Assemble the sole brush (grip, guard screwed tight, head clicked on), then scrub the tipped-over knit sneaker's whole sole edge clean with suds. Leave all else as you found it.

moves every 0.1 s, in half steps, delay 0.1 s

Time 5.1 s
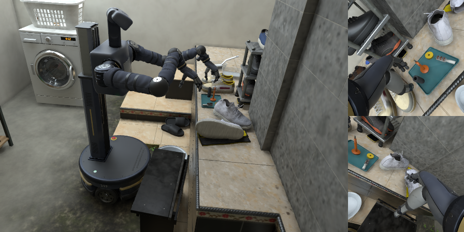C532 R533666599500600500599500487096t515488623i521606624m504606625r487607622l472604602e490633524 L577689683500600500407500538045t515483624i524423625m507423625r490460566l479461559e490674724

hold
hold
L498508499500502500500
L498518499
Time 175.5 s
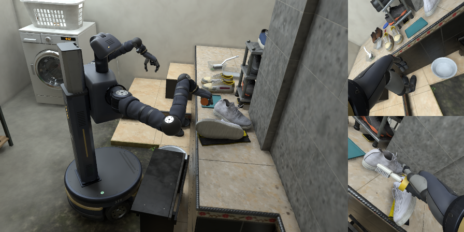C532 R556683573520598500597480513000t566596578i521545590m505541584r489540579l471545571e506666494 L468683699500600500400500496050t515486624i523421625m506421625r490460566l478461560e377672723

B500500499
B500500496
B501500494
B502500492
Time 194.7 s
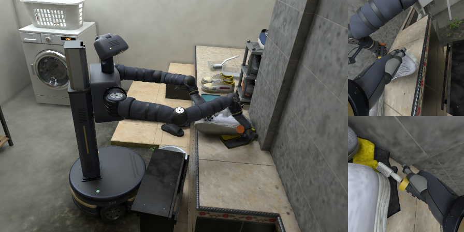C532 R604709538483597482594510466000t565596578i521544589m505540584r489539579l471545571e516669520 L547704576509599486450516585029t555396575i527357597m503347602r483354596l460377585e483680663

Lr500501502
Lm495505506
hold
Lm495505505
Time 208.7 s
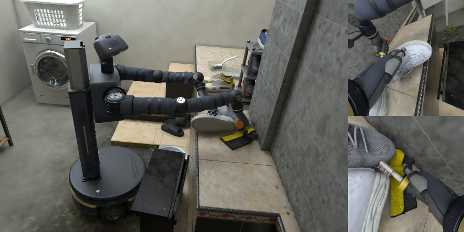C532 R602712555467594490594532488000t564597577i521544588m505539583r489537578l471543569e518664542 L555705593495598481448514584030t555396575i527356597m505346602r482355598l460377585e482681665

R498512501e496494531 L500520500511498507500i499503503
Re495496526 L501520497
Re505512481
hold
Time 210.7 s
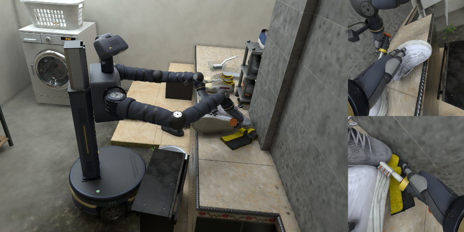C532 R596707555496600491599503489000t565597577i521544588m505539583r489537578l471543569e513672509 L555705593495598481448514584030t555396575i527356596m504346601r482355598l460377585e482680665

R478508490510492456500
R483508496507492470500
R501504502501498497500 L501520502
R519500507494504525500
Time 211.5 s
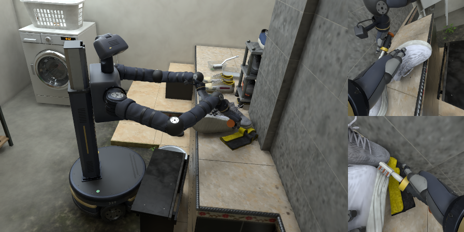C532 R596707554500600493599500490000t565597577i521544588m505539583r489537578l471543569e512673507 L555705593495598481448514584030t555396575i527356597m504347602r482355598l460377585e482680665

R527514509489498532500
R524516509491498527500
R519518507492498517500
R520520506493498511500
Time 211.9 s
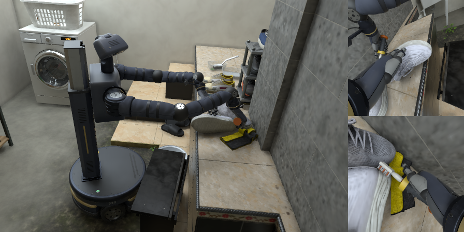C532 R600708557475596487596524490000t565597577i521544588m505539583r489537578l471543569e518667529 L555705593495598481448514584030t555396575i527357597m504347602r482355598l460377585e482680665

R518522503494498509500
R508516502494498506500 Li499503504m496509510
hold
hold
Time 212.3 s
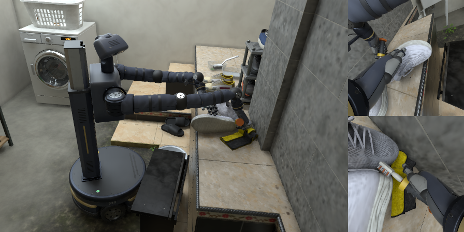C532 R602710558468593484595531490000t565597577i521544588m505539583r489537578l471543569e518663548 L555705593495598481448514584030t555396575i527356597m504346602r482355598l460377585e482681665

Li499503503
hold
hold
R503502498 Li499503503
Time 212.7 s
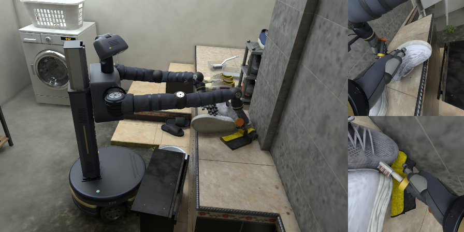C532 R602710558468593484595531490000t565597577i521544588m505539583r489537578l471543569e517662549 L555705593495598481448514584030t555396575i527357597m504347602r482355598l460377585e482681665

R502492496
R503476493
R503460489e499484487
R501454490500500493500i500498495e505494436 L500516500
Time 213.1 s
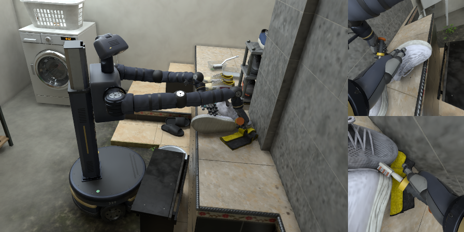C532 R602708557468593483595531490000t565597577i521544588m505539583r489537578l471543569e517661550 L555705593495598481448514584030t555396575i527357597m504346602r482355598l460377585e482681665

R498456489502502487500m501500494r500500495e505502405 L502512499e506484487
R488462491503502489500i500499496m500500497r500501497l500500499 L501508497m496510509e507480489
R486456492503502486500m500500496 L500502500e504482488
R474464488503502486500m500500496 L498494501
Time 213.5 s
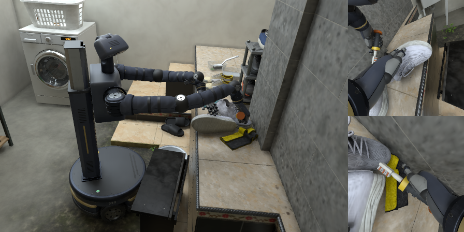C532 R601697556475595484597524490000t565597578i521544589m505539583r489537578l471543569e518660534 L555704593495598482448513584028t555396575i526358598m504348604r482355598l460377585e483679666

R459468483504500483500i500498495m500500493r500500494 L498482501m497505504
R450470477506500482500i500499496m500500497r500500497 L498472501i501498498m498504503
R437472471506502482500m500500496 L490458506i501497497m500501501
R420480465506502482500i500499495 L478448518500500500500m503495496
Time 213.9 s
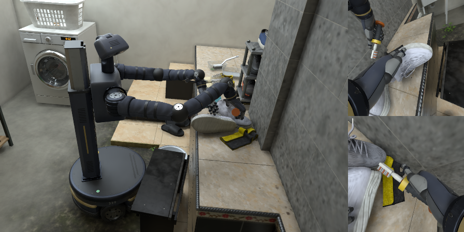C532 R594690552488598486599511489000t565597578i521544589m505539584r489538578l471543569e515662513 L555700594492599485447509584024t555396575i526359599m500355609r482355598l460377585e483676664

R407486456505502481500 L470442531499500498500m503494494
R397486451506502480500i500498493m500500492r500500493l500499498 L456442543496500498500m503494494
R390486448506502480500e422508393 L445444553496500498500
R391486450505502478500e415498404 L441448557496500498500
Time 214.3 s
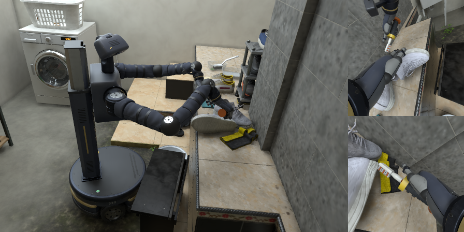C532 R576686543504599490599495488000t565596578i521544589m505539584r489538578l471543569e503666490 L548688600493598484447511584029t555396575i527357597m504349604r482355598l460377585e481673673

R404488456505502481500 L447452551e471488563
R431492468504502488500 L464466536497502499500
R457494480503500493500 L479478523
hold
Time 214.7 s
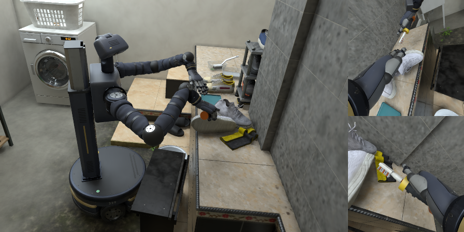C532 R556683534519598494597480486000t565596578i521544589m505539583r489537578l471543569e486666472 L537678610496598481448514584029t555396575i527357597m504347602r482355598l460377585e475671686

R496500498i500498494r500500494 L498498504
Ri500499495m500500494r500500495
hold
L501500497
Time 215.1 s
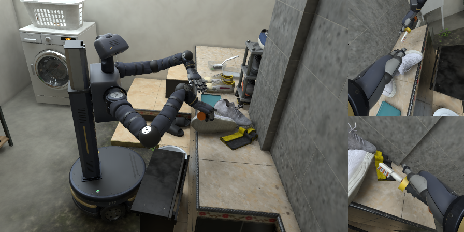C532 R554683533520598494597480486000t565596578i521544589m505539583r489537578l471543569e484666470 L536677611495598481448514584029t555396575i527357597m504347602r482355598l460377585e474671687

hold
L500500500
L499500503
R498498501
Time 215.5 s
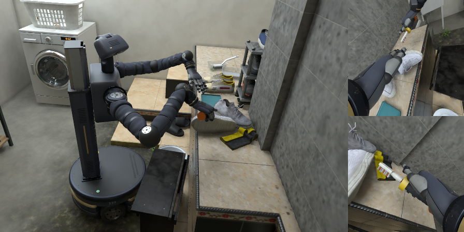C532 R554683533519598494597480486000t565596578i521544589m505539583r489537578l471543569e484666470 L536677611495598481448514584029t555396575i527357597m504347602r482355598l460377585e475671687

R497498499
R497498499
hold
hold
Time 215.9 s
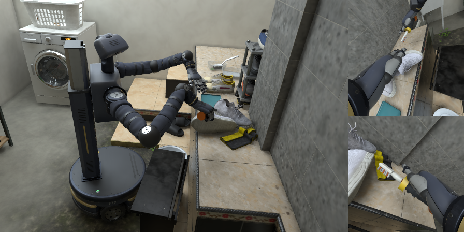C532 R554683532519598494597480486000t565596578i521544589m505539583r489537578l471543569e484666470 L536677611495598481448514584029t555396575i527357597m504347602r482355598l460377585e474671687

hold
hold
B499500502
B498500506
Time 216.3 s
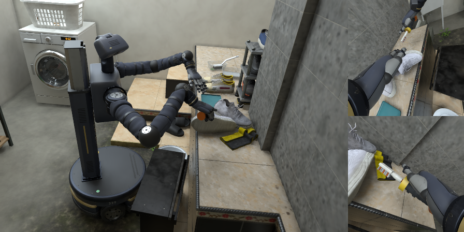C532 R554683532519598494597480486000t565596578i521544589m505539583r489537578l471543569e484666470 L536677611495598481448514584029t555396575i527357597m504347602r482355598l460377585e474671687

B497500509
B497500511
B496500513
B496500515
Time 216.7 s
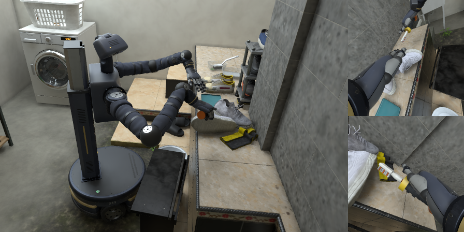C532 R554683536520598495597480489000t565596578i521544589m505539583r489537578l471543569e485666472 L535677614495598481446514583029t555396575i527357597m504347602r482355598l460377585e471671688

B495500516
B495500516
B495500516
B495500517
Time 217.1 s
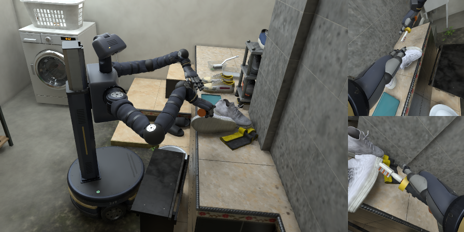C532 R554683542520598495598480493000t565596578i521544589m505539583r489537578l471543569e489666475 L531677620496598481442514580029t555396575i527357597m504347602r482355598l460377585e464671691

B495500516
B495500515
B496500513
B497500512
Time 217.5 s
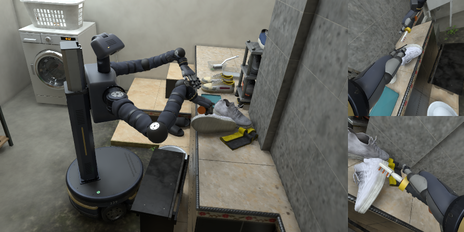C532 R554683549520598496598480498000t565596578i521544589m505539583r489537578l471543569e492666479 L528677625497598481438514577029t555396575i527357597m504347602r482355598l460377585e457671693

B497500510
B497500508
B498500505
hold
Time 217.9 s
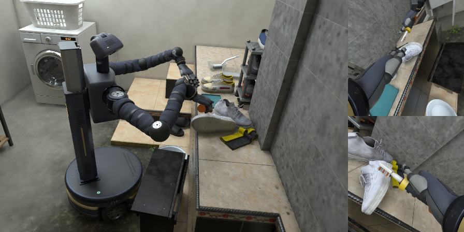C532 R554683553520598497598480501000t565596578i521544589m505539583r489537578l471543569e494666481 L525677629498598480436514575029t555396575i527357597m504347602r482355598l460377585e452671694

B500500501
B499500503
B498500506
B497500509
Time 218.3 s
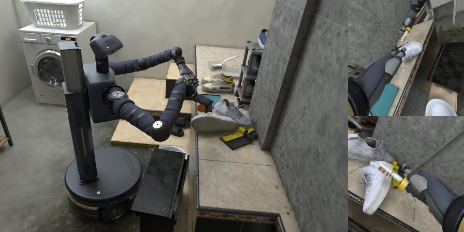C532 R554683554520598497598480502000t565596578i521544589m505539583r489537578l471543569e494666482 L524677629498598480435514575029t555396575i527357597m504347602r482355598l460377585e451671695

B497500511
B496500513
B496500514
B495500516
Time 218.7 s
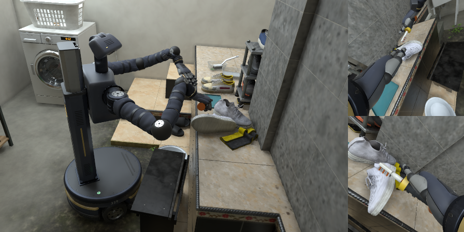C532 R553683559520598498598480505000t565596578i521544589m505539583r489537578l471543569e496666484 L522677633499598480433514573029t555396575i527357597m504347602r482355598l460377585e446671696

B495500517
B495500517
B495500516
B495500516
